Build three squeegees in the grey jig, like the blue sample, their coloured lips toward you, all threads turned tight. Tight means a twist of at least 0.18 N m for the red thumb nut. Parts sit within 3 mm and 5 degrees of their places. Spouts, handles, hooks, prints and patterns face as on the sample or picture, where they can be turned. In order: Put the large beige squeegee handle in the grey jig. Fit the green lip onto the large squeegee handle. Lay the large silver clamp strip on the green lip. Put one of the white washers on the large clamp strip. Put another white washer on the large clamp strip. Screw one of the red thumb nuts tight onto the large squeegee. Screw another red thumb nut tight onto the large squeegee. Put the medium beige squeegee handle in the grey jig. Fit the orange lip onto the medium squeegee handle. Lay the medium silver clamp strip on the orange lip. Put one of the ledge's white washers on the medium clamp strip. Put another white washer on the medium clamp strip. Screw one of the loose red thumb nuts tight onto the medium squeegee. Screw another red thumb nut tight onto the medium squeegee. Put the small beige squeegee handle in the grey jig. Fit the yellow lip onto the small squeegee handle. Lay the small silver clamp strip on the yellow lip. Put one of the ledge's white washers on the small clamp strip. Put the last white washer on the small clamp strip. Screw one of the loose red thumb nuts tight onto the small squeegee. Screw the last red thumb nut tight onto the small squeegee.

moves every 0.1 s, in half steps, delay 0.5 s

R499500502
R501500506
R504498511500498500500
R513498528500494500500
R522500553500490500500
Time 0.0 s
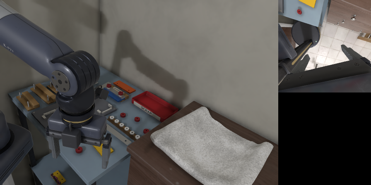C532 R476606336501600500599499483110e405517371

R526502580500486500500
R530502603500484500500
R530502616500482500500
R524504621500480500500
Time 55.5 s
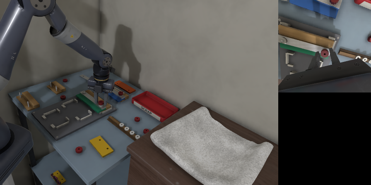C532 R471652458500600501600500504033e426533418

hold
hold
hold
hold
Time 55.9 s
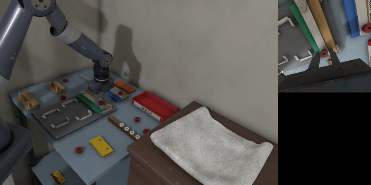C532 R470652458500600501564499577033e426533418

R500498500500520500500
R500498500500552500500
R500498500500584500500
R498498499500606500500
R498498499500616500500
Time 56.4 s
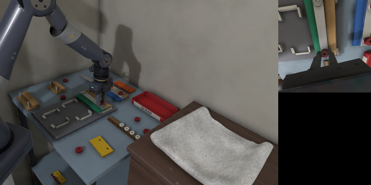C532 R470652458500600501556499583025e426533418

R498498499500618500500
R500498500500618500500
R500498500500618500500
R498498499500620500500
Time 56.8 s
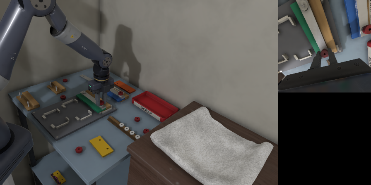C532 R471652458500600501587500550025e426533418

R498498499500620500500
R498498499500618500500
R498498499502618501500
R498498499502618501500
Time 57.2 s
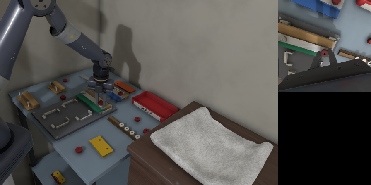C532 R471652458501600501594500465025e426533418

R500498500500620500500
R500498500500620500500
R498498499502618501500
R498498499502620501500
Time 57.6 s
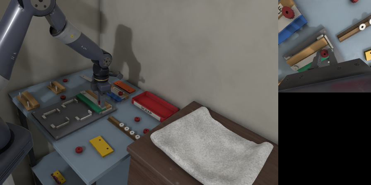C532 R471652458501600500532500405025e426533418

R500498500500620500500
R500498500500618500500
R498498499500618500500
R498498499500614500500
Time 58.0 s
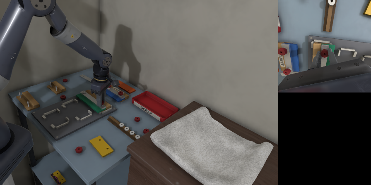C532 R471652458500600500446500416025e426533419

R498498499500596500500
R498498499500568500500
R500498500500534500500
hold
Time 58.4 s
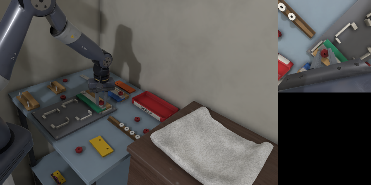C532 R471652458500600501401500489025e426533418

hold
R498498499
R498498499500500500510
R498498499500500500508
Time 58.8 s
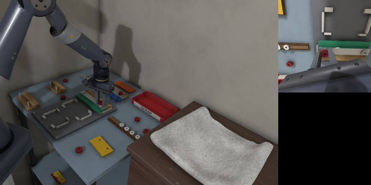C532 R470652458500600501412500548025e426533419

hold
hold
R498498499500476500500
R498498499500434500500
R498500499500402500500
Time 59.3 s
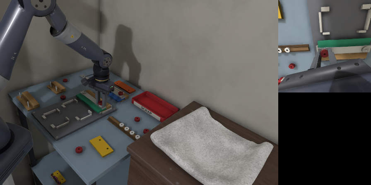C532 R471652458500600501413500550031e426533418

R500500500500386500500
R500500500500382500500
R498500499500378500500
R500500497500380500500
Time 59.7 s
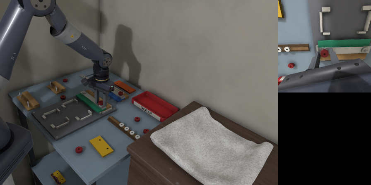C532 R470652458500600501407500538033e426533418

R501498498500380500500
R500498500500380500500
R498500499500380500500
R498500499500380500500
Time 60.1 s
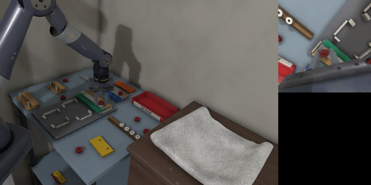C532 R471652458500600500410500456033e426533419

R498498499500380500500
R500498500500380500500
R500500500500380500500
R498500499500382500500
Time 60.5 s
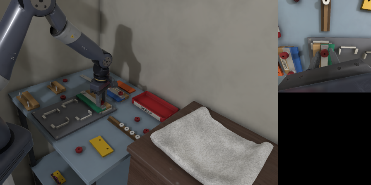C532 R471652458500600500477500403033e426533419

R498500499500382500500
R500498497500382500500
R501498498500380500500
R500498500500380500500
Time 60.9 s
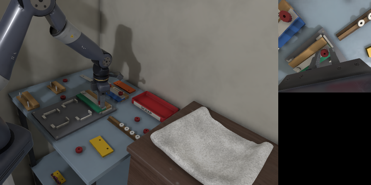C532 R471652458500600500562500422033e426533419

R498500499500382500500
R498500499500384500500
R498500499500390500500
R500498500500416500467
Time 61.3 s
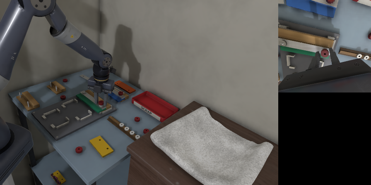C532 R471652458500600501600500499033e426533418

R500498500501458498500
hold
R498500499500500500500
R498500499500518500500
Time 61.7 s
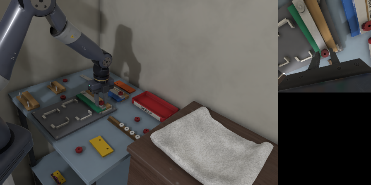C532 R470652458500600500566500575033e426533419

R498500499500552500500
R498500499500586500500
R498500499500606500500
R498500499500616500500
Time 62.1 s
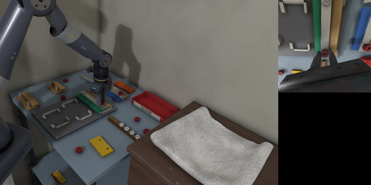C532 R471652458500600501542499591025e426533419

R498500499500620500500
R498500499500618500500
R498500499500618500500
R500498500500618500500
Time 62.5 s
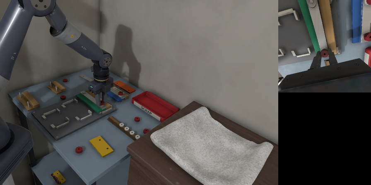C532 R471652458500600501577499563025e426533419

R500498500500622500500
R500498500500618500500
R498498499500620500500
R498498499500618500500
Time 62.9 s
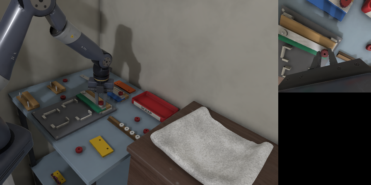C532 R470652458500600501598500481025e426533419

R498498499500618500500
R498498499500618500500
R500498500500618500500
R500498500500618500500
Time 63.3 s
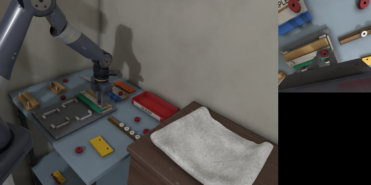C532 R471652458500600501546500411025e426533419

R498498499500622500500
R498498499500620500500
R498498499500620500500
R500498500500610500500
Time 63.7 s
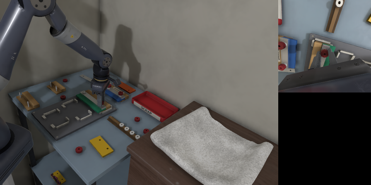C532 R471652458500600500461501408025e426533419

R500498500500598500500
R500498500501570498500
R498498499501534498500
hold
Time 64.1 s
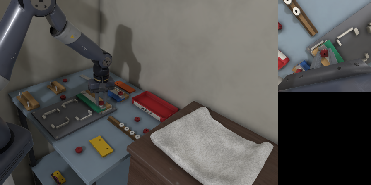C532 R471652458500600500404500473025e426533419

R498498499500502500500
hold
hold
R500498500500500500510
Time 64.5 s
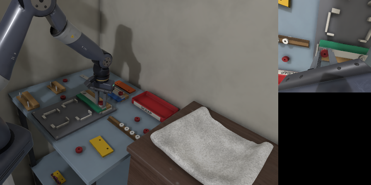C532 R471653458501600500406500533025e426533419

R500498500500500500508
hold
R498498499
hold
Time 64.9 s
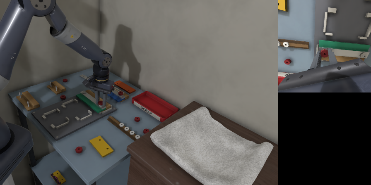C532 R471653458501600500406500535025e426533419

hold
hold
hold
R498500499500476500500
R498500499500434500500
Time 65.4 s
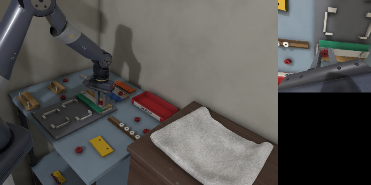C532 R471653458501600500406500535026e426533419

R500500500500400500500
R500498500500384500500
R498498499500382500500
R498500499500380500500
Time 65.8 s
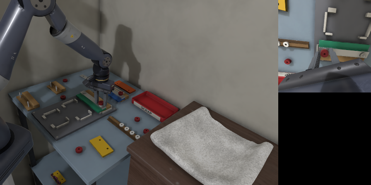C532 R471652458501600500406500533033e426533419

R500500497500382500500
R501500498500382500500
R500498500500382500500
R498500499500380500500
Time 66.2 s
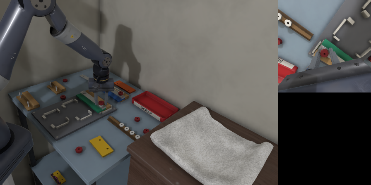C532 R471652458501600500408501461033e426533419

R498500499500382500500
R498500499500380500500
R500498500500382500500
R500498500500380500500
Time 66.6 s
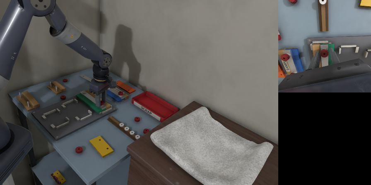C532 R471653458501600501473501404033e426533419

R500498497498380499500
R500500497498382499500
R498500499500380500500
R500500500500382500500
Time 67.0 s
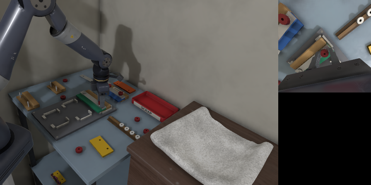C532 R470653458500600501556501417033e426533418

R500498500500380500500
R498498499500380500500
R498500499500384500500
R500500500500390500500
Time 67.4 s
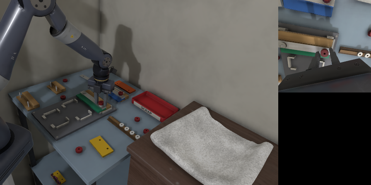C532 R471653458500600500600500492033e426533419

R500498500500414500467
R498498499500458500500
hold
hold
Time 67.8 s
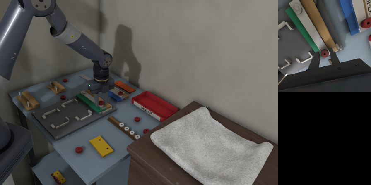C532 R470653458500600500569500572033e426533419

R498500499500520500500
R498500499500554500500
R498500499500586500500
R498500499500604500500
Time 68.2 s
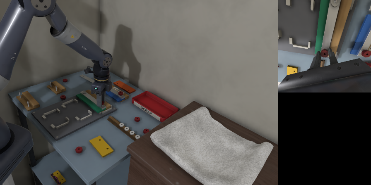C532 R471653458500600500526500597025e426533419

R498500499500616500500
R498500499500618500500
R498500499500618500500
R498500499500620500500
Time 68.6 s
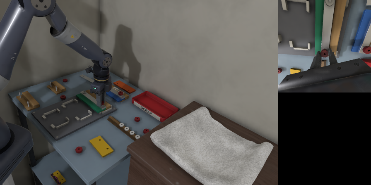C532 R471653458500600500551500586025e426533419

R500500500500618500500
R500500500500620500500
R500498500500618500500
R498498499500620500500
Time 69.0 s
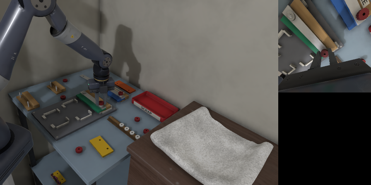C532 R470653458500600501598500518025e426533419

R498498499500618500500
R498498499500620500500
R500498500500618500500
R500498500500620500500
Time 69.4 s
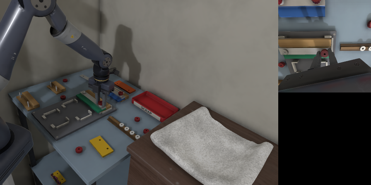C532 R471653458500600501576500435025e426533419

R500498500500618500500
R498498499500620500500
R498498499500618500500
R500498500500620500500
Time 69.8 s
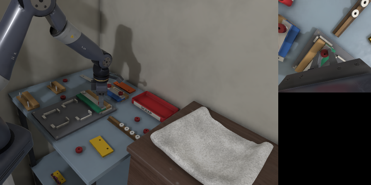C532 R471653458500600501498501400025e426533419

R500498500500614500500
R500500500501598498500
R500498500501572498500
R500498500500534500500
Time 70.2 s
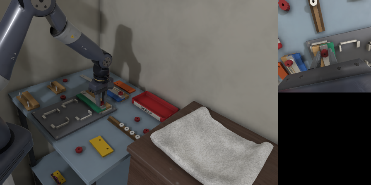C532 R471653458500600500421500438025e426533419

hold
hold
R500500497500502500510
R500500497500502500508
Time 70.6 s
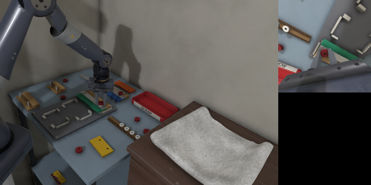C532 R470653458500600501401500510025e426533419

hold
R498498499
hold
R498490499
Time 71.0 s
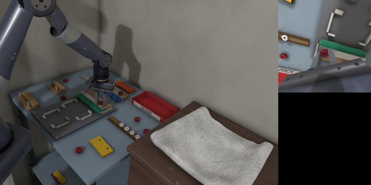C532 R471653458500600500402500519025e426533419

R500484500
R500480500
R497480500500496500500
R490486503500482500500
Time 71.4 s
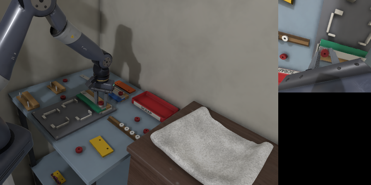C532 R471653458500600500402500519033e426533419

R482494506500464500505
R467498512500438500500
R456500516500416500500
R449500519500402500500
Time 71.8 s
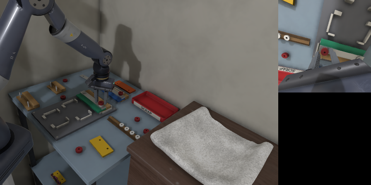C532 R470649458500600500402500519033e424532417

R448500517500396500500
R448498520502396501500
R448498520502396501500
R449498519500398500500
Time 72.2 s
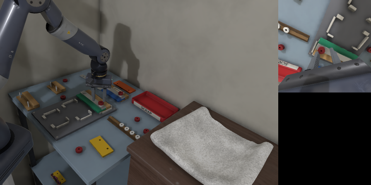C532 R465648460500600500401500484038e421530418

R449500519500398500500
R448500520500398500500
R447500519500396500500
R449500519500396500500
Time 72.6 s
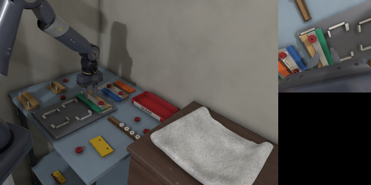C532 R454648465500600501441501419038e415529420

R449498519500396500500
R448498520499396502500
R448500520499396502500
R449502519500396500500
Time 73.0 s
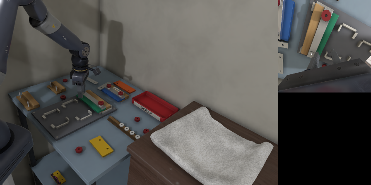C532 R443648469501600501514500401038e410527421

R448506517500396500500
R454514517500406500500
R460524514500418503500
R474518510500444503500
